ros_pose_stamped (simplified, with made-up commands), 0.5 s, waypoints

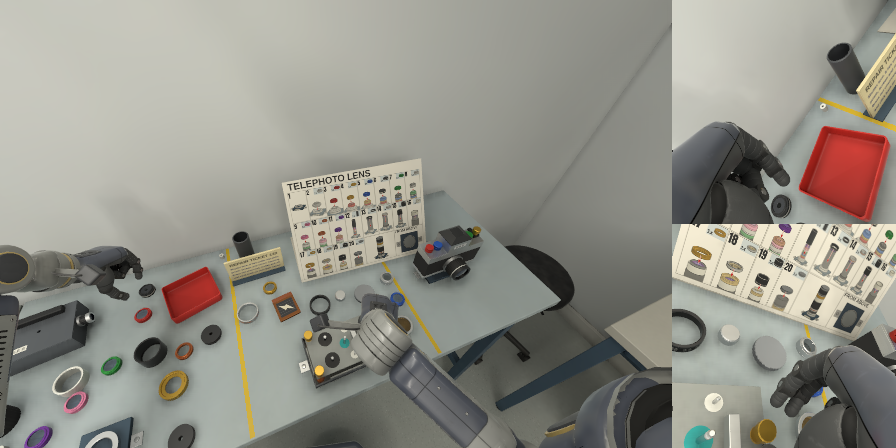R 376 -111 93, 0 0 -100, 96 -29 0, 31, tips 15 24 124, 24 70 126, 6 70 125, -10 41 66, -21 39 60. L 482 398 192, 0 0 -100, -99 17 0, 21, tips 15 -22 125, 15 -72 126, 6 -44 74, -10 -40 66, -21 -39 60. Base. Camera 113 -7 701, 70 -8 -71, -11 -99 0
right_pose: {position: {x: 0.3760, y: -0.1108, z: 0.0930}, orientation: {x: 0.804, y: 0.595, z: -0.001, w: 0.002}}
right_gripper: {position: 0.0311}
right_thumb: {thumb_x: 0.0149, thumb_y: 0.0238, thumb_z: 0.1244}
right_index: {index_x: 0.0238, index_y: 0.0699, index_z: 0.1256}
right_middle: {middle_x: 0.0059, middle_y: 0.0701, middle_z: 0.1252}
right_ring: {ring_x: -0.0098, ring_y: 0.0407, ring_z: 0.0655}
right_little: {little_x: -0.0215, little_y: 0.0389, little_z: 0.0597}
left_pose: {position: {x: 0.4823, y: 0.3985, z: 0.1924}, orientation: {x: 0.645, y: -0.764, z: 0.002, w: 0.002}}
left_gripper: {position: 0.0210}
left_thumb: {thumb_x: 0.0149, thumb_y: -0.0218, thumb_z: 0.1246}
left_index: {index_x: 0.0152, index_y: -0.0719, index_z: 0.1256}
left_middle: {middle_x: 0.0062, middle_y: -0.0435, middle_z: 0.0741}
left_ring: {ring_x: -0.0097, ring_y: -0.0399, ring_z: 0.0661}
left_little: {little_x: -0.0213, little_y: -0.0394, little_z: 0.0595}
base: {forward: 0.0000, left: 0.0000, turn_left: 0.000}

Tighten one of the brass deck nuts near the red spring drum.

right_pose: {position: {x: 0.3765, y: -0.1103, z: 0.1216}, orientation: {x: 0.800, y: 0.600, z: 0.000, w: 0.001}}
right_thumb: {thumb_x: 0.0151, thumb_y: 0.0234, thumb_z: 0.1241}
right_index: {index_x: 0.0238, index_y: 0.0698, index_z: 0.1256}
right_middle: {middle_x: 0.0057, middle_y: 0.0700, middle_z: 0.1257}
right_ring: {ring_x: -0.0099, ring_y: 0.0406, ring_z: 0.0654}
right_little: {little_x: -0.0214, little_y: 0.0389, little_z: 0.0596}
left_pose: {position: {x: 0.4822, y: 0.3976, z: 0.1928}, orientation: {x: 0.645, y: -0.764, z: 0.001, w: 0.001}}
left_gripper: {position: 0.0212}
left_thumb: {thumb_x: 0.0149, thumb_y: -0.0222, thumb_z: 0.1244}
left_index: {index_x: 0.0150, index_y: -0.0720, index_z: 0.1255}
left_middle: {middle_x: 0.0059, middle_y: -0.0434, middle_z: 0.0737}
left_ring: {ring_x: -0.0098, ring_y: -0.0398, ring_z: 0.0661}
left_little: {little_x: -0.0211, little_y: -0.0394, little_z: 0.0596}
base: {forward: 0.0001, left: 0.0000, turn_left: 0.000}
